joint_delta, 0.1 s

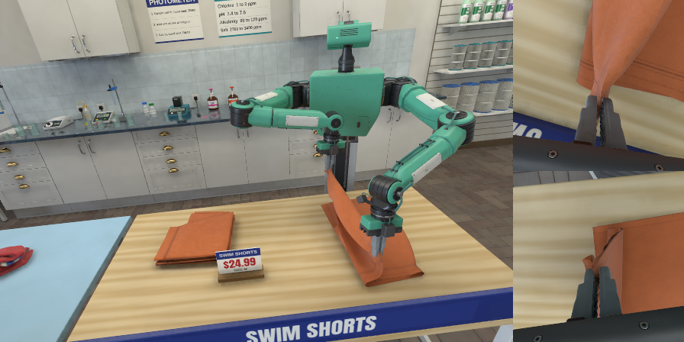R joints 91 24 -100 131 -97 86 -99, 368 -50 207, 4 -5 -100, -45 89 -7, 4. L joints 84 18 -102 62 85 -67 73, 766 123 116, 17 -2 -99, -45 89 -9, 5. Torso joints 705. Base. Camera 1474 -5 741, -85 -29 -44, -29 95 -8

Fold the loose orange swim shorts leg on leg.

R512549522507531492454496 L508465496459506462490497 B500500500
